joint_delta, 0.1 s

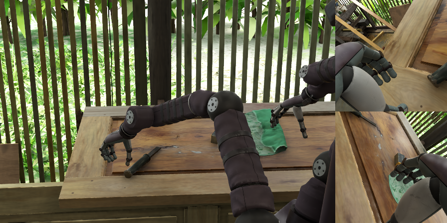R joints 25 -23 -5 134 5 28 -41, 342 -437 1026, 0 0 -100, 100 0 0, 114, tips 15 -24 137, 21 109 141, 4 109 141, -13 110 136, -28 111 118. L joints -48 66 -49 76 12 23 27, 756 45 924, 3 -3 -100, -98 -18 -2, 49, tips 15 -10 139, 21 -75 140, 4 -75 140, -12 -75 136, -27 -78 121. Torso joints 511. Camera -350 907 1769, 64 -64 -42, -71 -71 0

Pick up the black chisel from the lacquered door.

R500500500500500501500500 L509578502395504541582501t500501500i500500500m500501500r500500500l500500500
